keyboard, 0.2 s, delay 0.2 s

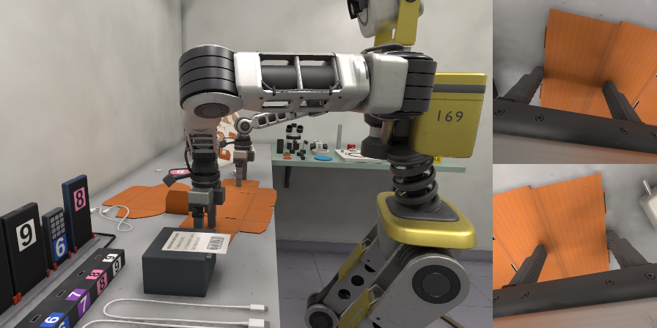R -10 340 1167, -1 100 -4, 17 4 98, 90. L -90 340 718, 1 100 3, 17 -3 98, 90. Base. Camera 354, 1 23 97, 100 -2 0

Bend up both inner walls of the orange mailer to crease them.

R> r5 s2 i5 l1 x1 L> r5 w2 k5 j1 x1
